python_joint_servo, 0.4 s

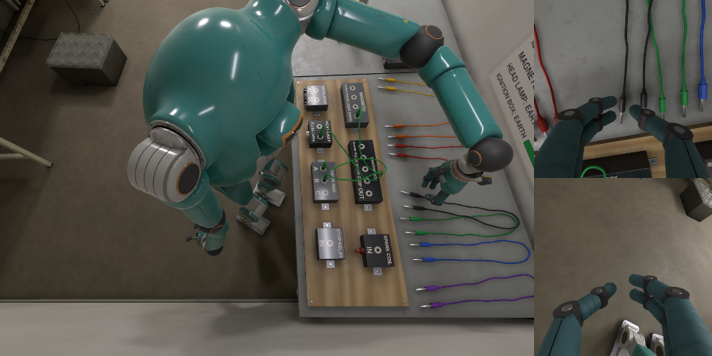R joints 21 -1 125 24 91 42 20, -129 -315 360, -67 7 -74, -38 82 43, 17, tips 0 -18 145, 12 16 146, -12 16 146. L joints 86 39 -65 71 78 -88 154, 578 125 843, 1 1 -100, 27 -96 0, 17, tips 0 17 145, 12 -16 147, -12 -17 147. Torso joints 452. Base. Camera 314 -301 1580, -22 29 -93, 87 50 -5
right.servo_j([0.374, -0.010, 2.175, 0.416, 1.580, 0.725, 0.345])
right.gripper.move(0.017)
right.move_thumb(0.000, -0.018, 0.145)
right.move_index(0.012, 0.016, 0.146)
right.move_middle(-0.012, 0.016, 0.146)
left.servo_j([1.508, 0.674, -1.133, 1.233, 1.358, -1.535, 2.690])
left.gripper.move(0.017)
left.move_thumb(0.000, 0.017, 0.145)
left.move_index(0.012, -0.016, 0.147)
left.move_middle(-0.012, -0.017, 0.147)
torso.move(0.452)
base.move(0.000, 0.000, 0.000)

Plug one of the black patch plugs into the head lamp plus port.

right.servo_j([0.376, -0.012, 2.176, 0.420, 1.582, 0.724, 0.342])
right.move_thumb(0.000, -0.017, 0.145)
right.move_index(0.012, 0.016, 0.147)
right.move_middle(-0.012, 0.016, 0.147)
left.servo_j([1.502, 0.677, -1.134, 1.239, 1.354, -1.525, 2.690])
left.move_index(0.012, -0.017, 0.147)
left.move_middle(-0.012, -0.016, 0.147)
